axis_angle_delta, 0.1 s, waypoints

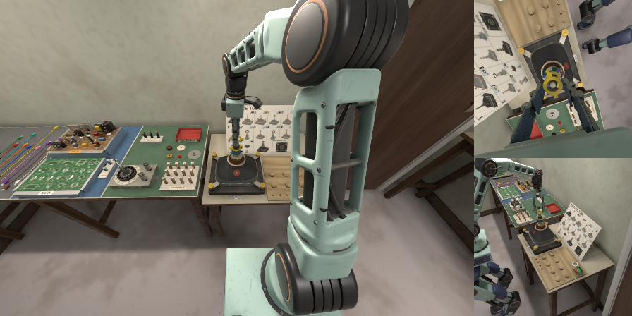R 521 139 298, 0 0 -100, -100 8 0, 45. Base. Camera -2 135 752, 66 0 -75, 0 -100 0

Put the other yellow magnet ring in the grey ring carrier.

position: 0.0 0.0 -1.8; rotation: -0.16 -0.37 -0.91 0.7; gripper: 4.2
base: -0.1 0.0 0.0
